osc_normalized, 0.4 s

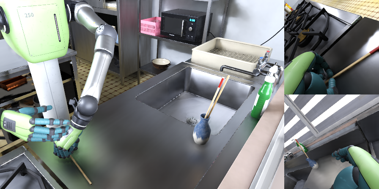R 599 -201 1044, 3 96 -29, 100 -3 1, 96, tips 15 -12 123, 21 106 124, 4 106 125, -13 107 122, -28 104 102. L 524 -169 796, 0 0 -100, 8 100 0, 0, tips 17 -36 107, 19 -54 108, 7 -43 74, -10 -40 66, -21 -39 59. Camera 1131 -377 1418, -60 61 -51, 71 70 1

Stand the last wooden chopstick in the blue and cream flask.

[0.000, 0.000, 0.000, 0.000, 0.000, 0.000, -1.00, 0.000, 0.000, 0.000, 0.000, 0.000, 0.000, 0.000, 0.000, 0.000, 0.000, 0.000, 0.000, 0.000, 0.000, 0.000, 0.002, 0.007, -0.007, 0.000, 0.000, 0.000, 0.99, 0.006, 0.003, -0.010, 0.008, 0.002, -0.010, 0.000, 0.000, -0.020, 0.000, 0.000, -0.017, 0.005, -0.001, -0.020]
